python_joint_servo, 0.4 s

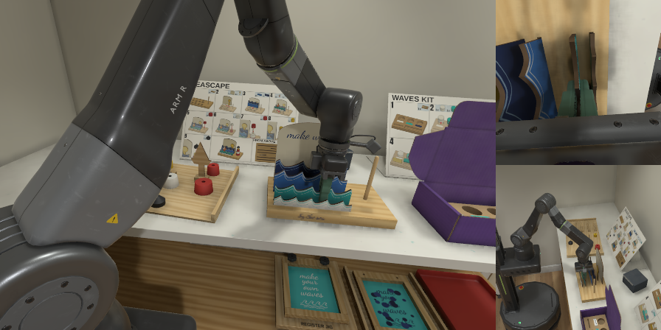R joints 36 44 77 0 58 -126, 466 -371 53, 0 0 -100, -100 -1 0, 5. Torso joints 442. Base. Camera -99 -218 377, 91 7 -41, 10 -99 5
arm.servo_j([0.621, 0.766, 1.352, 0.001, 1.020, -2.204])
arm.gripper.move(0.005)
torso.move(0.442)
base.move(0.000, 0.000, 0.000)

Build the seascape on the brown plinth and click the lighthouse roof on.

arm.servo_j([0.622, 0.770, 1.355, 0.001, 1.014, -2.205])
arm.gripper.move(0.020)
